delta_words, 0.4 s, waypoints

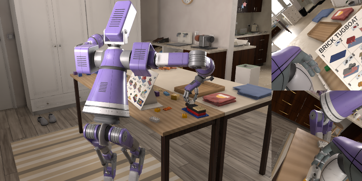R 349 571 1548, 0 100 0, -97 0 -25, 26, tips 15 26 124, 24 67 125, 6 67 125, -10 44 56. L -156 384 2140, 0 100 0, -98 0 -18, 46, tips 15 -17 124, 23 -78 125, 6 -78 125, -10 -41 66. Base. Camera 1498, -1 30 95, 100 3 0

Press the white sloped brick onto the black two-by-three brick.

R right 0 close 15t502527491i498486496m499487495r500500500 L right 0 tipaway 0 open 1t500500500i500500500r500500500 B590509549
